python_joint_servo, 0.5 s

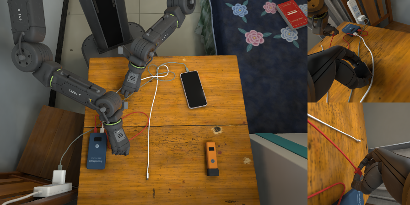R joints 52 26 -66 72 14 -61 29, 661 -192 693, 16 -43 -89, 96 28 4, 5, tips 14 26 90, 15 50 91, 5 37 56, -8 35 50, -18 34 45. L joints 29 15 -56 100 30 -65 24, 440 -72 678, -13 -16 -98, -77 63 0, 31, tips 12 -14 104, 20 -58 105, 5 -57 105, -9 -36 47, -18 -35 43. Torso joints 604. Base. Camera 826 -118 1551, -31 13 -94, 40 91 0
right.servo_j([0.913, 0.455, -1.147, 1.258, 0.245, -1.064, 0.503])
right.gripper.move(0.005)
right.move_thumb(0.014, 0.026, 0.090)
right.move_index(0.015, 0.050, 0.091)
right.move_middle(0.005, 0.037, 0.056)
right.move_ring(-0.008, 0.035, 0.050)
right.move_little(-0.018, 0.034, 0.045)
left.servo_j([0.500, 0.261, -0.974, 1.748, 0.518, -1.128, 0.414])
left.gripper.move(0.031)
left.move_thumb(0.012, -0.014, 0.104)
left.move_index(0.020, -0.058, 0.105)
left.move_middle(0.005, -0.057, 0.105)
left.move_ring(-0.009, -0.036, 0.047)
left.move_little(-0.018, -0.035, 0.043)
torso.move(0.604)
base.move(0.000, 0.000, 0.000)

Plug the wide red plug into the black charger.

right.servo_j([0.835, 0.661, -1.215, 1.800, 0.272, -1.207, 0.443])
right.gripper.move(0.000)
right.move_thumb(0.016, 0.031, 0.088)
right.move_index(0.016, 0.046, 0.090)
right.move_middle(0.005, 0.038, 0.054)
right.move_ring(-0.008, 0.036, 0.048)
left.servo_j([0.532, 0.363, -1.005, 1.864, 0.758, -1.145, 0.189])
left.gripper.move(0.016)
left.move_thumb(0.014, -0.037, 0.099)
left.move_index(0.019, -0.048, 0.103)
left.move_middle(0.004, -0.046, 0.101)
left.move_little(-0.017, -0.034, 0.043)
